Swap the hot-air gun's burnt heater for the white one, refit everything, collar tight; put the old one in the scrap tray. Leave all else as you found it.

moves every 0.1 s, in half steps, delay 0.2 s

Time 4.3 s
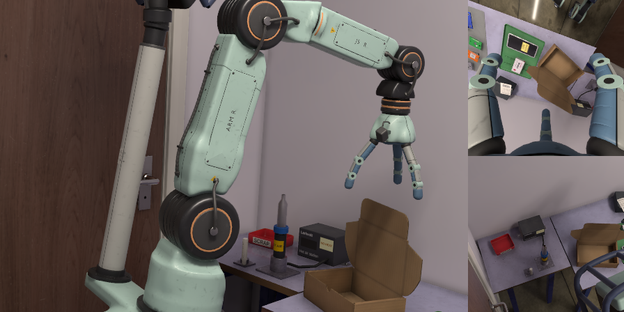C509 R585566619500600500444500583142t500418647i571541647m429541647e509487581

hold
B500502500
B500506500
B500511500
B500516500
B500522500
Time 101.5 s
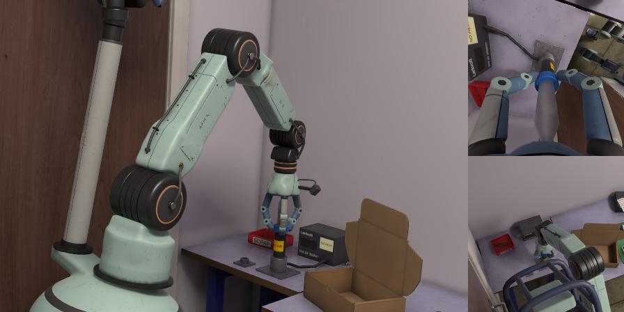C509 R537618712500600500414500449035t500475647i524514647m479513647e499504654

R502500499500592500500
R500500497500602500500i481489491
R500500497500608500500t500515493i480489490m520489489
R499500498500608500500t500517492i477487488m523488487
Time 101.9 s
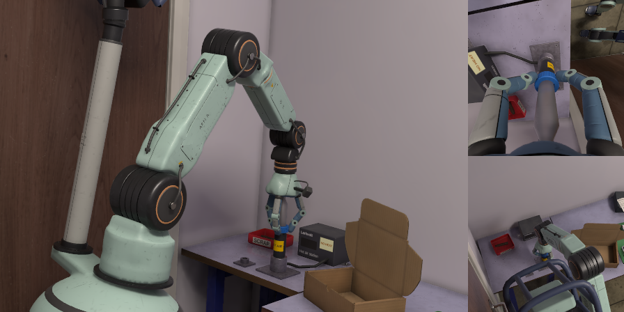C509 R538619712500600500400500495033t500476646i523513646m480512646e499504654

R497500497500608500500t500519491i475486486m525487485
R497500497500606500500t500520490i474485485m526486484
R496500498500608500500
R496500498500608500500m527487484
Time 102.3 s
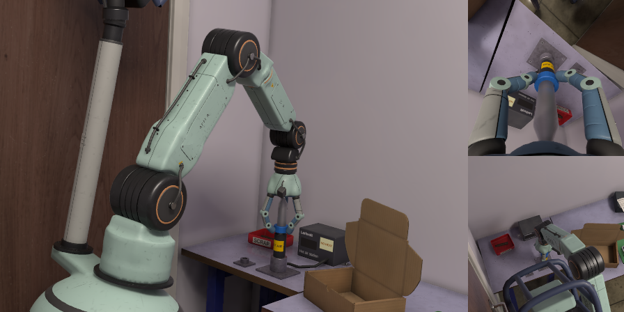C509 R538619712500600500427500568032t500476646i522513646m480511646e499504654

R496500498501608502500
R494500499501608502500
R496500501500608500500
R494500502500608500500
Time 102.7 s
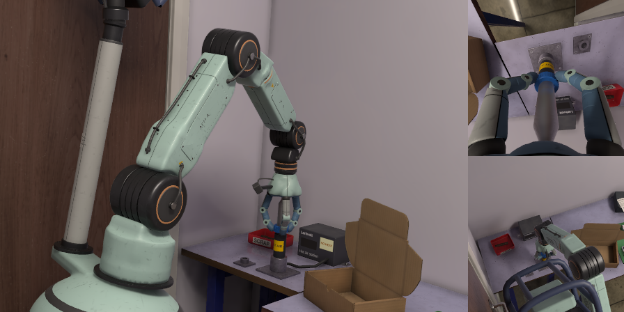C509 R538619712500600500499500600032t500477646i522512646m479511646e499504653

R494500502500608500500
R495500504500608500500
R495500504501606502500
R495500504503608500500
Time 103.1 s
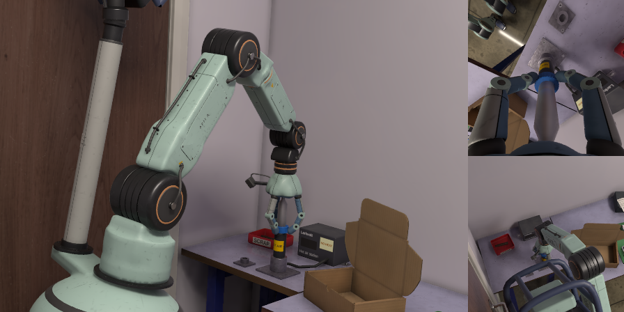C509 R537619712500600500572500569032t500477646i522513646m479511646e499504654

R497500505500608500500t500519491m528488483
R498500504500608500500
R498500504502608499500
R498500504502608499500
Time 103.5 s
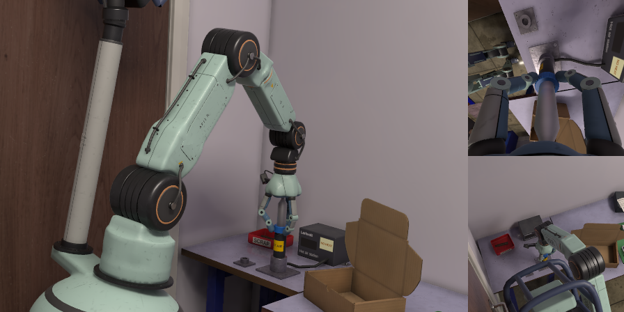C509 R537619712500600500600500496032t500477645i522513646m479511646e499504654

R499500506500606500500
R501500504501608502500
R501500504502608499500
R503500503502608499500i473486485
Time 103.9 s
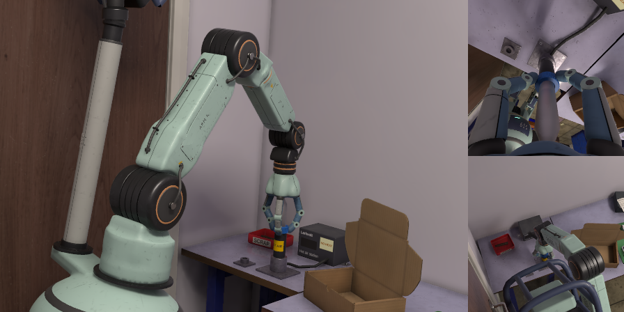C509 R537619712500600500567500426032t500478645i523512646m480512646e499504654

R501500502500608500500
R501500502500592500500t500510496i485493494m515493493
R501502502500564500500t500501500i499500500m500500501
R501502502502536499500t500498500i502501500m498501500
